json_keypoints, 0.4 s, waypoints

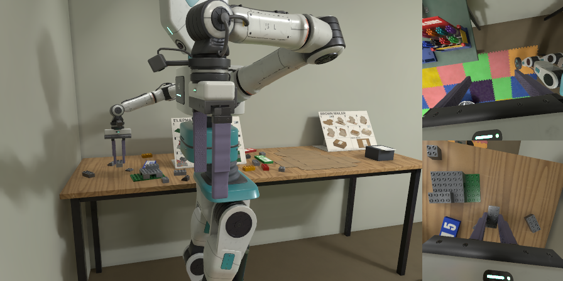R 394 -440 852, 0 14 -99, 100 1 0, 31. L 186 597 1091, 0 0 -100, 0 -100 0, 128. Base. Camera 308 1077 1257, -25 -95 -20, -97 25 1
{"right": {"points": [394.4, -457.1, 971.1, 368.6, -440.8, 852.3, 419.2, -440.0, 852.2]}, "left": {"points": [185.9, 596.8, 1211.2, 185.9, 522.8, 1091.2, 185.9, 670.8, 1091.3]}, "base": [0.0, 0.0, 0.000]}

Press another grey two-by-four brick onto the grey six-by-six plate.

{"right": {"points": [359.7, -425.4, 976.6, 333.1, -421.4, 857.8, 368.1, -400.0, 857.8]}, "left": {"points": [185.9, 596.9, 1211.2, 185.9, 522.9, 1091.2, 185.9, 670.9, 1091.2]}}
